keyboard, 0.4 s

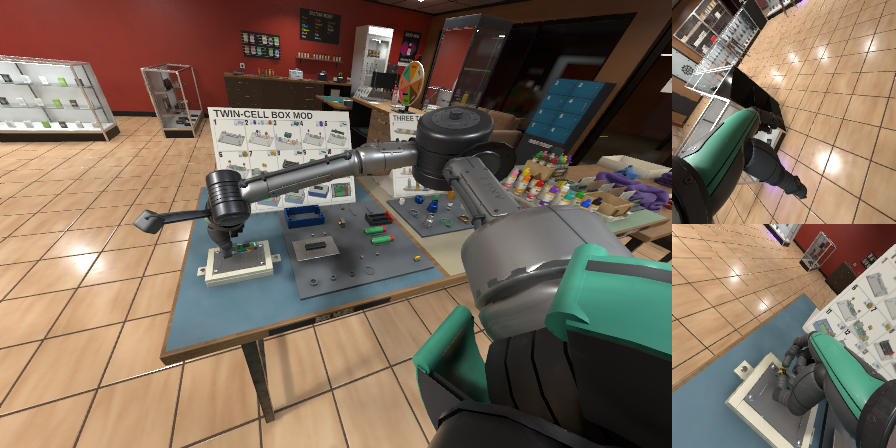R -219 364 375, -3 100 4, -56 -5 83, 5, tips 18 32 106, 20 60 108, 7 44 73, -10 41 65, -22 40 59. L -543 101 -4, 0 100 0, 95 0 -31, 96, tips 15 12 123, 21 -106 124, 4 -106 125, -13 -107 122, -28 -104 102. Base. Head -40 30. Camera 398, 5 59 81, 100 -9 0

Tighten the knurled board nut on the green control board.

R> x5 thumb -3 5 0 index 3 -6 -1
